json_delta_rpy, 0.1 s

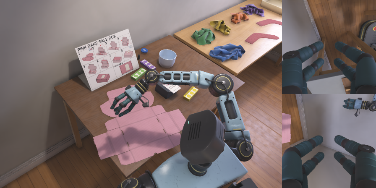R 441 159 304, -19 85 -50, -18 47 86, 20, tips 19 -18 131, 19 18 131, -19 18 131, -19 -17 131. L 214 671 147, 0 0 -100, 0 -100 0, 19, tips 19 18 131, 19 -18 131, -19 -18 131, -19 18 131. Base. Camera -149 364 1093, 60 -32 -73, -41 -91 7

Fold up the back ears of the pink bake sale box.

{"right": {"position": {"x": 29.2, "y": -17.6, "z": 13.8}, "rotation": {"roll": 6.3, "pitch": 0.1, "yaw": -8.8}}, "left": {"grip": 0.18}}
